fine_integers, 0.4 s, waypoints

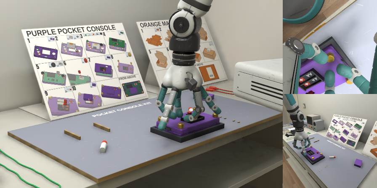R 332 239 68, 0 0 -100, 96 27 0, 22, tips 0 -19 133, 111 -36 131, 11 15 132, -11 15 133, -109 -35 133. Base. Camera -617 859 424, 86 -45 -25, -46 -89 2
33196,23866,6790,18962,25035,-8,2205,0,-1902,13252,11054,-3558,13141,1134,1517,13235,-1137,1536,13252,-10916,-3521,13261,0,0,0

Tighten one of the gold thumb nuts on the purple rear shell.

33184,23818,6050,18300,25522,-28,2253,0,-1919,13268,11319,-3693,12779,1163,1542,13258,-1167,1561,13275,-11338,-3665,12831,-11,12,-1
